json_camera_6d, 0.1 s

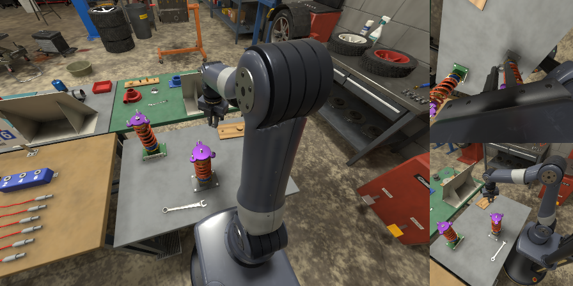R -7 -82 679, 0 61 79, 88 38 -29, 16. Base. Head -16 52. Camera 802, 0 -62 -79
{"arm": {"position": [-0.007, -0.082, 0.679], "rotation": [0.481, -0.693, 0.537, 0.877, 0.382, -0.293], "gripper": 0.016}, "base": [0.000, 0.000, 0.000], "head": [-0.272, 0.902]}

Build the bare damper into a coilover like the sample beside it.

{"arm": {"position": [-0.026, -0.054, 0.642], "rotation": [0.216, -0.768, 0.604, 0.976, 0.174, -0.128], "gripper": 0.012}, "base": [0.000, 0.000, 0.000], "head": [-0.273, 0.902]}
